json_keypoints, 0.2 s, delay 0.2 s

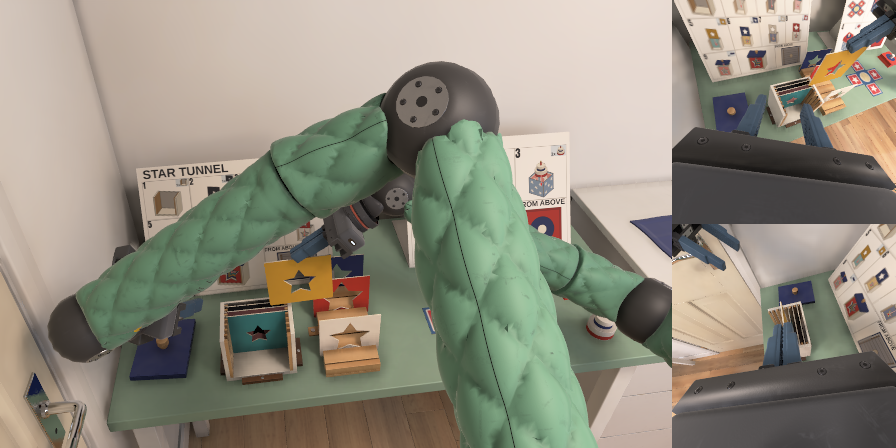R 821 328 1065, 7 81 -58, 100 -9 0, 1. L 747 537 1067, 67 -48 -56, -58 -81 0, 48. Base. Camera 68 445 1719, 77 -19 -61, -24 -97 0
{"right": {"points": [812.4, 230.5, 1134.8, 810.5, 328.8, 1065.2, 831.7, 326.9, 1065.1]}, "left": {"points": [666.1, 594.7, 1134.5, 727.4, 509.1, 1067.5, 766.9, 564.6, 1067.4]}, "base": [0.0, 0.0, 0.000]}

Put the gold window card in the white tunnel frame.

{"right": {"points": [810.5, 319.4, 1131.8, 810.0, 415.0, 1058.6, 830.3, 413.0, 1058.7]}, "left": {"points": [665.9, 594.5, 1135.0, 727.1, 509.0, 1067.9, 766.6, 564.4, 1067.8]}}
